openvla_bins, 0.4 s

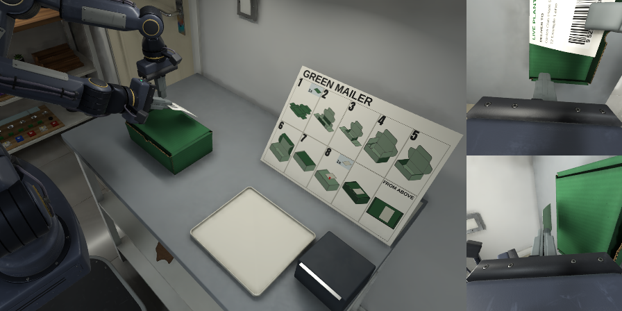R -191 -147 959, 61 -4 79, -36 87 32, 0. L -223 -194 1051, 0 73 68, -70 48 -52, 0. Base. Camera 711, 1 -73 -68

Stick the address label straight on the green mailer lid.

118 158 140 128 129 127 0 128 128 128 128 128 128 1 128 128 128
